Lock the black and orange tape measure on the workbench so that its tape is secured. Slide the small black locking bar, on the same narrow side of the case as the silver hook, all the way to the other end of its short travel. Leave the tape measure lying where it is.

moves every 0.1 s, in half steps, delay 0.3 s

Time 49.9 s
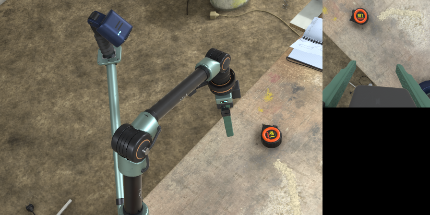C552 R488797458500600500502500400080

hold
R504504506500492500500
R513512513500482500496
R524522522500470500500
R532530532500460500497
R541542539500450500500
R548552547500442500497
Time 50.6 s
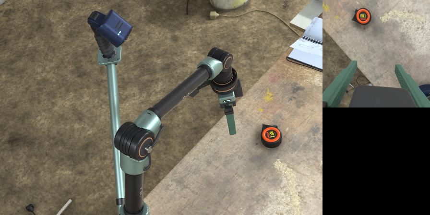C552 R490799460500600500511500401076

R552558550500438500500
R556566554502434500497
R556572554502430500500
R554576552502430500497
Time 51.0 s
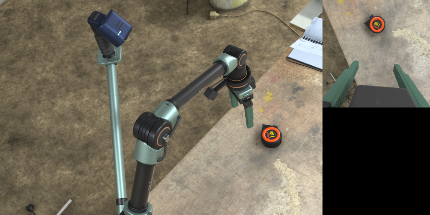C552 R499809469500600500547500412070

R548576547502432500500
R541572539502434500497
R532566532502438500500
R526558526502446500500
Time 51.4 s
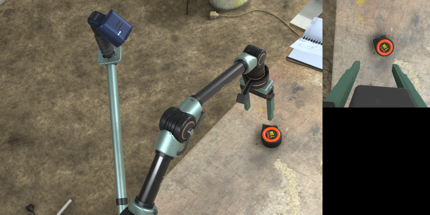C552 R510824480499600499584500445064

R517546519502456498500
R511536511502464498500
R506522506502476500500
R504510502
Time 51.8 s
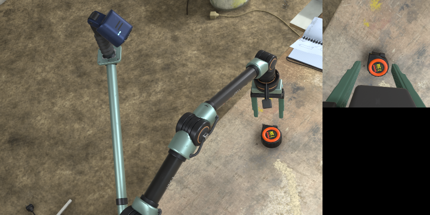C552 R516836485499600499598501481061

R502502502
R500500500500500500500
hold
R498508500
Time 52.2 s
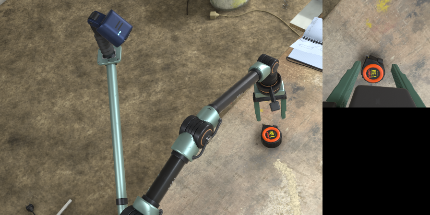C552 R518841487500600500600500499061

R494522500500502500500
R492534501
R494540500
R496540500
R498536500
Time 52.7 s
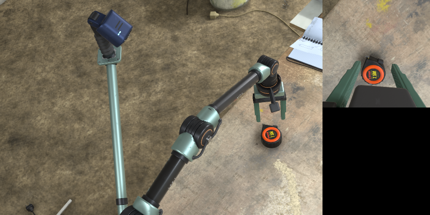C552 R517844487500600500600500499061

R500526500
R500516500
R500508500
hold
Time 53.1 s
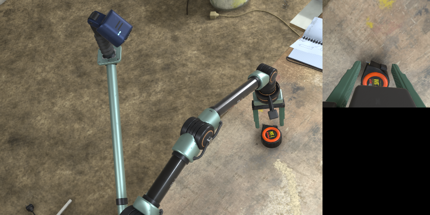C552 R516851487500600500600500499061

R500500500500500500474
hold
hold
hold
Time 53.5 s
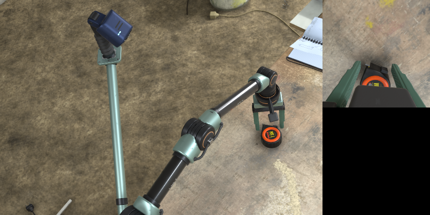C552 R516854487500600500600500499061

hold
R502500500500500500495
hold
hold
R500500500500500500521
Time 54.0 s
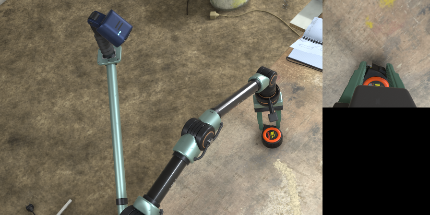C552 R516854487500600500600500499039

hold
hold
hold
hold
R500492500
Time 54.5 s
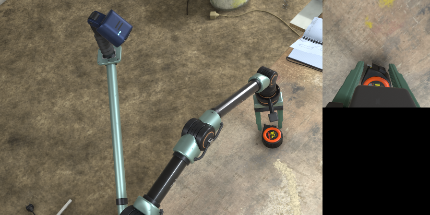C552 R516854487500600500600500498061

R500478500
R500458500
R500440500
R500424500
R500416500
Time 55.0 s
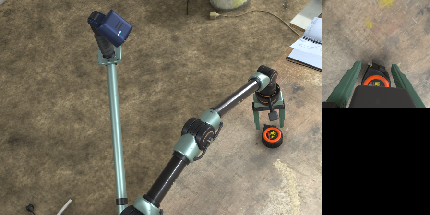C552 R516853487500600500600500498060

R500426500
R500444500500500500500
R498468500
R500486500
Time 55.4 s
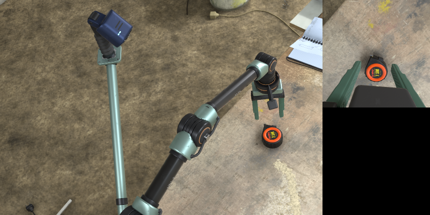C552 R516837487500600500600500498060

hold
hold
hold
hold
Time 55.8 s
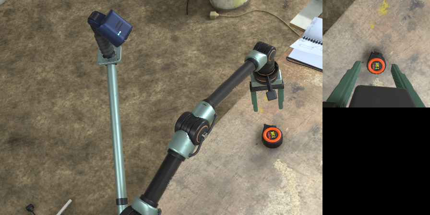C552 R516829487500600500600500498060

hold
hold
hold
hold
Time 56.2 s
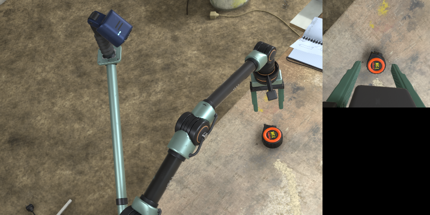C552 R516829487500600500600500498060

hold
hold
hold
hold
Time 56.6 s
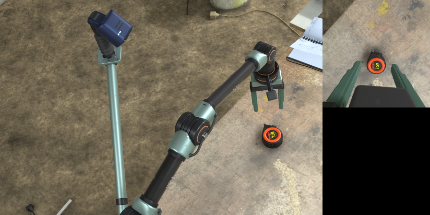C552 R516829487500600500600500498060

done
